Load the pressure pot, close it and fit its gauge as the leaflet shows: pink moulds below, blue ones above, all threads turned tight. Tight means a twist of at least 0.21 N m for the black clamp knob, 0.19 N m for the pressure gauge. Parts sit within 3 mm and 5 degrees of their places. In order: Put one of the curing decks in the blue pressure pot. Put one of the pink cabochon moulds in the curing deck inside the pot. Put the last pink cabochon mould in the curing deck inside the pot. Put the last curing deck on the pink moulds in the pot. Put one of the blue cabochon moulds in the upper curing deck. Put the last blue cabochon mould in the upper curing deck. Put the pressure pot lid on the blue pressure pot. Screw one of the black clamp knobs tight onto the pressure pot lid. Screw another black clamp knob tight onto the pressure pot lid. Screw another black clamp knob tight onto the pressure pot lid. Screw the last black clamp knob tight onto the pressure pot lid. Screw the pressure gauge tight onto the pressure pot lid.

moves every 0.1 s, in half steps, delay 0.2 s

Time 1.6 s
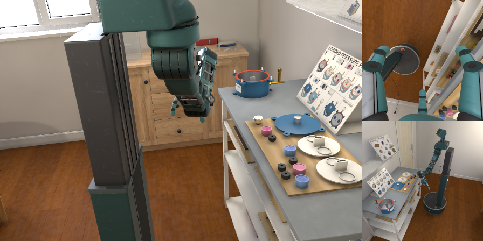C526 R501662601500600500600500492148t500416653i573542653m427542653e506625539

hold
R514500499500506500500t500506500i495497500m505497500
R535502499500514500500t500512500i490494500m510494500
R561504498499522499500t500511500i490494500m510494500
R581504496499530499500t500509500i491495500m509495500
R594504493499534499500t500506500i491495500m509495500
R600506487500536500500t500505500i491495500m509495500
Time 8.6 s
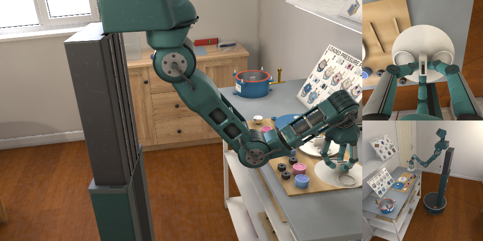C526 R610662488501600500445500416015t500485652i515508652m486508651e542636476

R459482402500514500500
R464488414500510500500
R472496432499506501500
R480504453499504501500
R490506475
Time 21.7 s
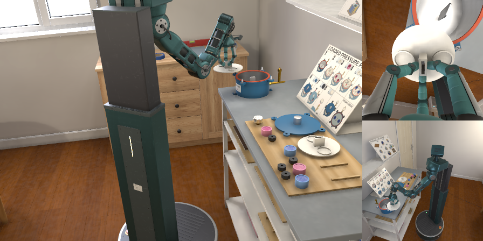C526 R552649719500600499491499400015t500485652i515508652m486508652e512639673

R594518500500534497500t501512494i488487492
R584520499500528497500t501512494i488487492
R565522499500522497500t501512494i488487492
R547524499501516499500t501512494i488487492
R525516498t501512494i488487492
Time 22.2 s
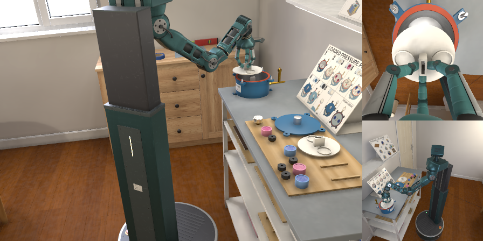C526 R577654719499600499465499406015t500485652i515508652m486508652e523630672

R508506499t501512494i488487492m509495495
Rt501512494i489487492
R499500501500500497500t501512495i489487493
Rt501512495i488487493
Rt501511495i488487493
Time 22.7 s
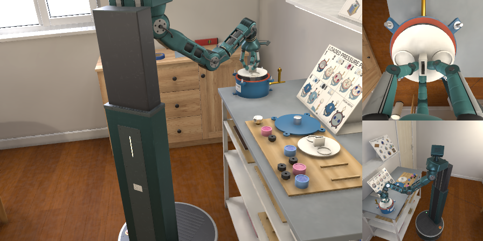C526 R582657718500600500460500408015t500485652i515508652m486508652e525629672

Rt501511494i488487492
R499504499504502498500t501512494i488487492
R500512497505502497500t501511494i488487492m508495496
R500516497t501511495i488487492
R501516499t501511495i488487492
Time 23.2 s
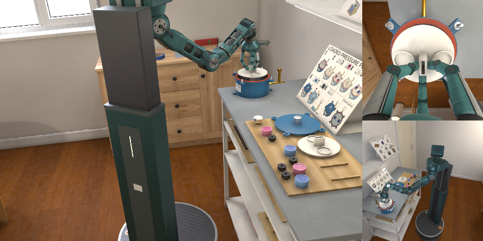C526 R582657719501600501459502409015t500485652i515508652m486508652e524630671

R500514500t501511495i488487492
R499516499t501512494i488487491
R497516500t501512494i488487491
R499516501t501512494i488487492
R500516500t501511495i489488493
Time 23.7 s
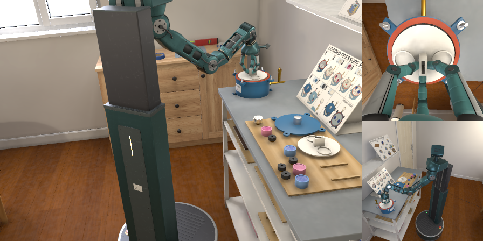C526 R582662718502600502459502409015t500485652i514508652m486508652e522632670

R500520500t501511495i489488493
R500526500t501512494i489487492
R500532500t501511495i489487493
R500540500t501511495i490487493
R503546500t501511495i490487493
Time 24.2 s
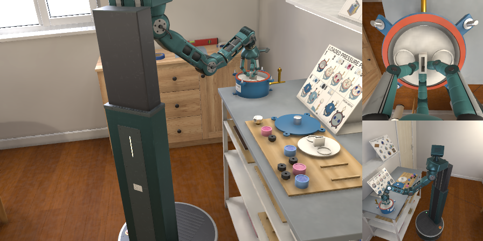C526 R581667718502600502459502409012t500486652i515508652m490506650e521634669

R504548501t501510495i489487493
R504544501t501510495i489487493
R504538501t501510495i489487492
R503532500t501510495i489487492m506497497
R503524500t501510495i489487492
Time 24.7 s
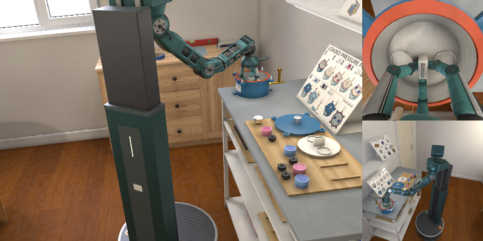C526 R581679718501600502459502409013t500486652i515509652m489506650e519637668

R504518501t501510495i490487493
R504512501t501510495i490487493
Rt501510495i490487493
Rt501510495i490487493
Rt501510495i490488493
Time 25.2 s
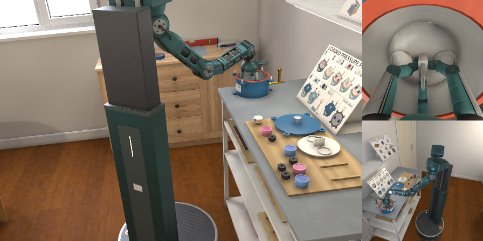C526 R581684718502600502459502409013t500486652i515508652m489506650e518638667

Rt501510495i490488493
R503506500t501510495i490488493
R503512500t501510495i490488493
R503516500t501510495i490488493
R501514501t501510495i490488493
Rt501510495i490488493
R501502501t501510495i490488493
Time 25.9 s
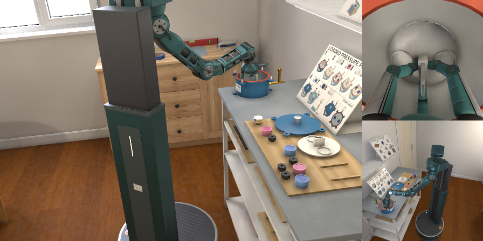C526 R581686718502600502459502409013t500485652i515508652m489506650e517638667

Rt501510495i490488493
Rt501510495i490488493
Rt501508496i491491494m505497497
Rt500503499i497496498m502499499
R503498500t500499500i501500500m499500500
R503496500t500499500m499501500
R503494500t500498500i501501500m498501500
R503480500t500497500i502501500m498501500
R503460500t500493500i505503500m495503500
R501436501t500486500i512507500m489506501
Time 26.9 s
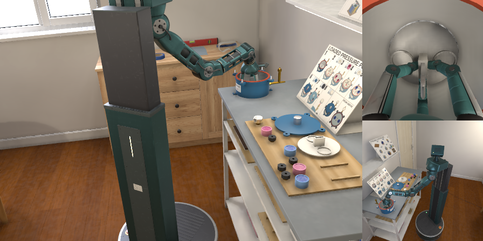C526 R581687718502600502459502409016t500484652i516509652m487507650e517638667

R501418501t500482500i516509500m488507502
R498406496t500490500i509505500
R499398489500502500500t500497500i502501500m494503501
R499416459500508500500t500501500
R498442424500512503500
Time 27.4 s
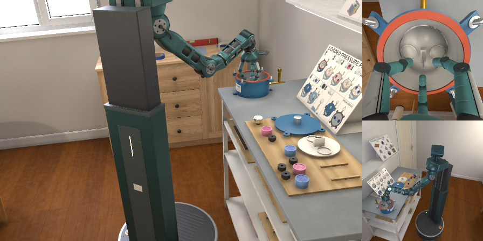C526 R581667718502600502459503409047t500467652i529517652m475514652e520635669

R497474398500518503500t500501500
R498492391499520501500
R497506388499524501500
R499512390499524501500
R499514390499526501500
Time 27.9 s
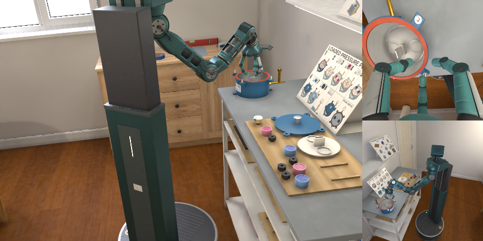C526 R580657696502600502447503415046t500469652i527516652m473516652e521638661

R497514388497528503500
R497512388499530501500
R498514391499530501500
R498514391499532501500
R498512391499532501500
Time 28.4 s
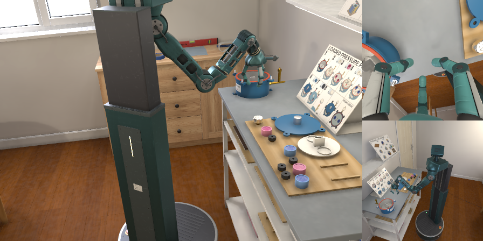C526 R579660667502600502427503431046t500469652i527516652m473516652e516645646

R498512391499530501500
R499514390499530501500
R499512390499530501500
R498512391499530501500
R496514390499528501500
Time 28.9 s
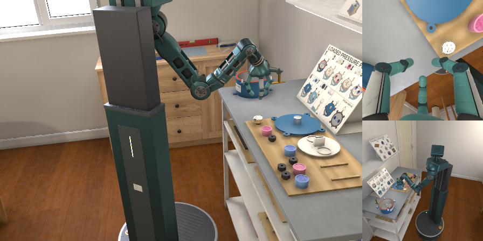C526 R578664638501600502411501454046t500469652i527516652m473516652e512649634

R498514391497526500500
R498512391497524500500
R499514392497522500500
R498516400499520501500
R497516412500516500500
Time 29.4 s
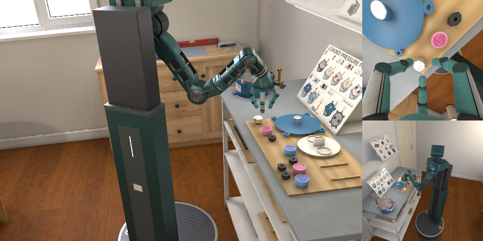C526 R577667610500600501403500477046t500469652i527516652m473516652e510649623

R499518432499510499500
R499520453499506499500
R500514476
hold
R500500500
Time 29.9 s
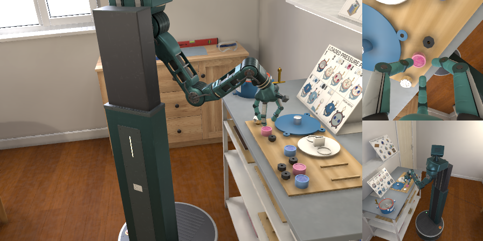C526 R576672591500600501401500487046t500469652i527516652m473516652e509648615

hold
Rt500497500i502501500m497502500
R499508501t500492500i507504500m493504500
R499518501t500488500i511506500m489506500
R497524503
R499524504500502500500
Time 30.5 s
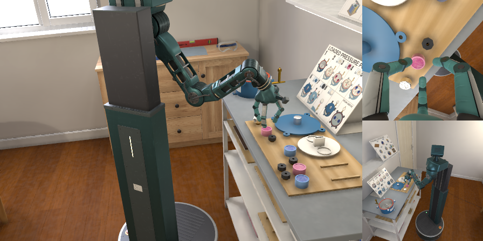C526 R576673591500600500401500487056t500463652i531518652m469518653e508648615

R500524503t500498500
R499524501
R499524501
R500524500
R500524500
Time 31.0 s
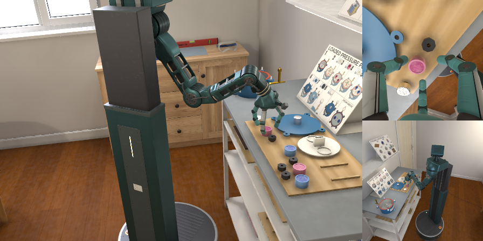C526 R576680592500600500401500488072t500456652i538522652m462522653e506649617

R500522500
R500514500
hold
hold
Rt500506500m504497500
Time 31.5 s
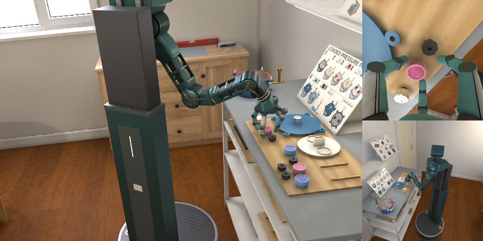C526 R576685592500600500401500488072t500456652i538522652m462522652e504651618

Rm503498501
Rt500506500
Rt500505500m503498500
Rt500505500m504498500
Rt500504500m504498500
Rm504498500
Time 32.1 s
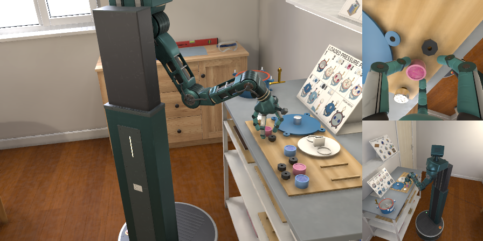C526 R576685592500600500401500488064t500463652i538522652m465520653e504651618

Rm504498500
Rm504498500
Rm504498500
Rt500501500m504498500
Rt500502500
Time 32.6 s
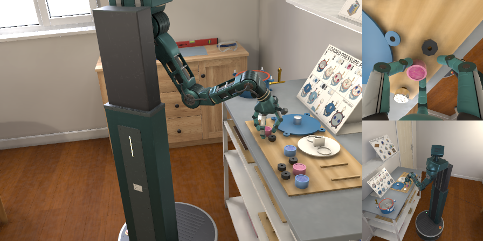C526 R576685592500600500401500488058t500466652i538522652m470517653e504651618

Rt500503500m504498499
Rt500504500
R499498501
R500482503t500504499
R501464508500498500500
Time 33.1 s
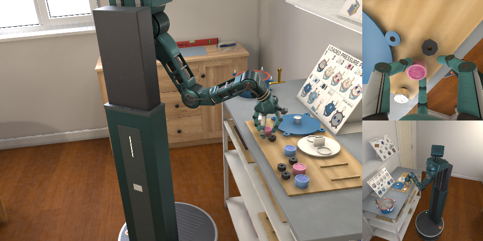C526 R576684592500600500401500488057t500467653i538522652m472516654e504651618

R503450530500496500500
R503448554500492500500
R506452580500490500500
R507460597499488501500
R508472606499484501500
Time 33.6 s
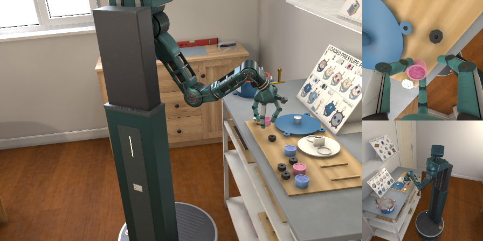C526 R577674599500600500401500484057t500468653i538522652m471517654e506650619

R508478609500482500500
R508482609503482500500
R508482609501480501500
R508484609500480500500
R508484611500478500500
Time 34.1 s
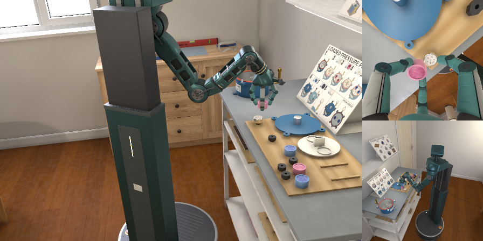C526 R579668627500600500405500470057t500468653i538522652m471517654e510649629

R510484610503478500500
R508482609503478500500
R508482609500480500500
R508482609500480500500
R508484611500480500500
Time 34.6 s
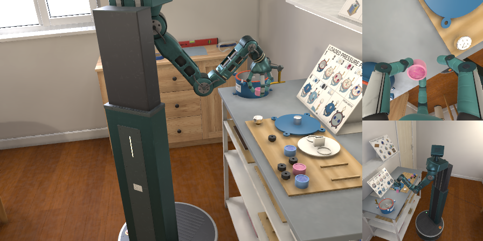C526 R582663655500600500412500452057t500468653i538522652m471517654e515647640

R508484609501482499500
R508484609503482500500
R508484606503484500500
R507488597501488499500
R505492588500490500500
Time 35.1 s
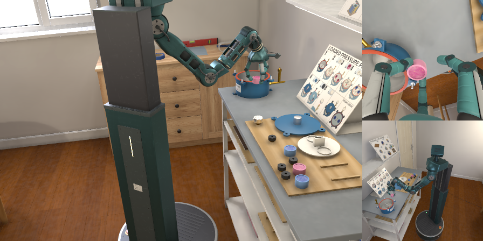C526 R585659684500600500422500438057t500468653i538522652m471517654e520641654

R504500568500492500500
R503506548
R500508524501498499500
R502502507
hold
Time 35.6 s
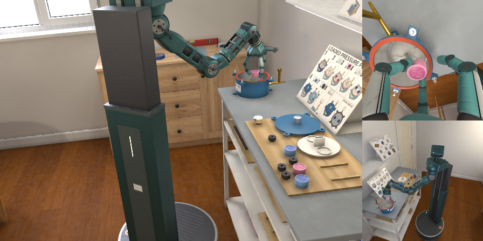C526 R586659702500600499426499432057t500468653i538522652m471517654e523635665

hold
R499510501
R497524503
R497536503
R500542500
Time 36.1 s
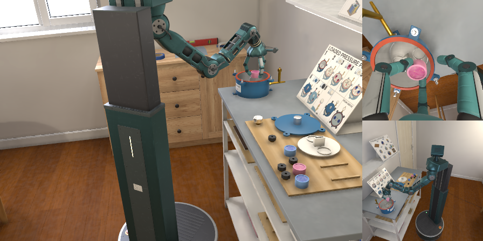C526 R586661703500600500426500432057t500468653i538522652m471517654e522635665

R500546500
R500548500
R500548500
R500544500
R500538500
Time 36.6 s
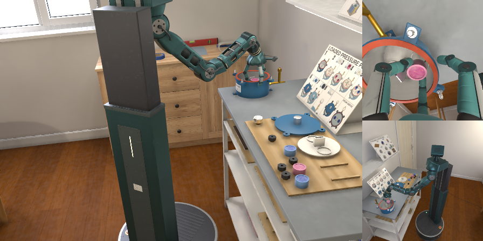C526 R586672703500600500426500432057t500468653i538522652m471517654e519638663

R499534499
R499528499
R500522500
R500516500
R500512500
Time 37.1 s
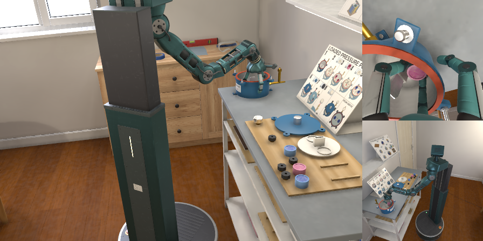C526 R586681703500600500426500432057t500468653i538522652m471517654e517641662

R500508500
R500506500
hold
hold
hold
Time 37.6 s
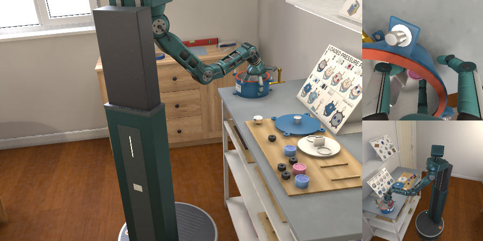C526 R586684703500600500426500432057t500468653i538522652m471517654e516641662

Rt500499500m502499500
R499498501t500501500m501500500
Rt500499500i501501500m499501500
R500494500t500499500i502501500m498501500
R500478500t500498500i503502500m498501500
R500460500t500497500i503502500m498501500
R500440500t500490499i507504500m491505499
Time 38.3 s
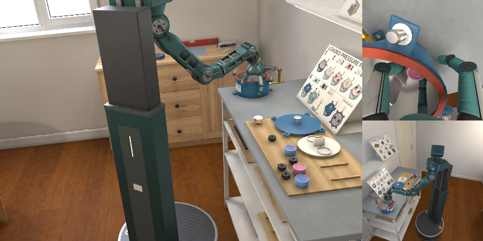C526 R586683703500600500426500432060t500466653i539523652m470518654e516641662

R500424500i505503500
R503406497500496500500i502501501m494503499
R504402490499490501500t500498500i499499500
R509416468499480501500i497498500
R515442447501470501500i496498500
